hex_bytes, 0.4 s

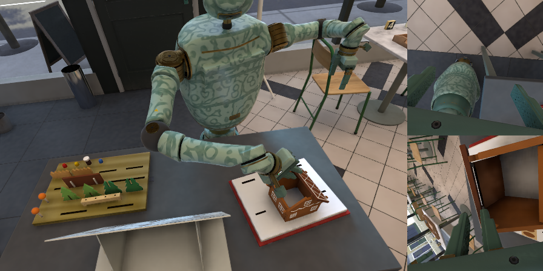R 249 613 454, 73 65 23, -62 76 -18, 17. L 550 563 913, 0 100 0, -4 0 -100, 110. Base. Camera 763, -5 69 73, 100 7 0

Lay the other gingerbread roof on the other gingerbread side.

66EA2D51A602854A3CD90800800800800800800000800800800
